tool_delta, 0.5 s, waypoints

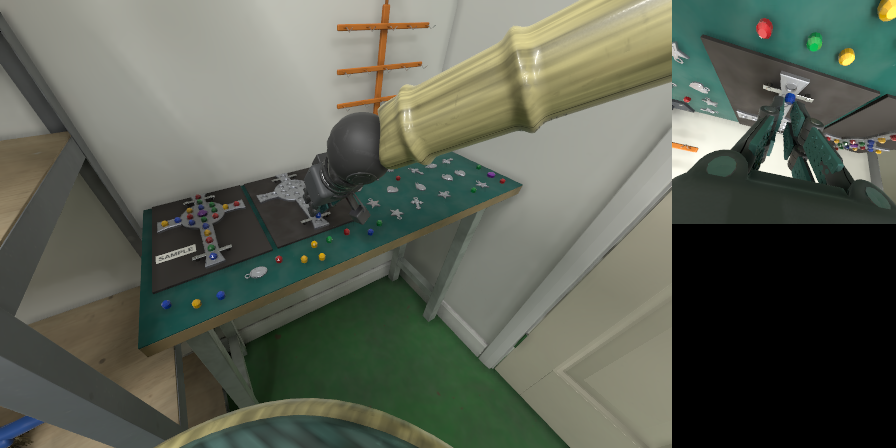R -42 308 440, -32 75 58, -88 0 -48, 11. Camera 368, 0 64 77, 100 0 0

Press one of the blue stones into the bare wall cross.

R507500512500500500489
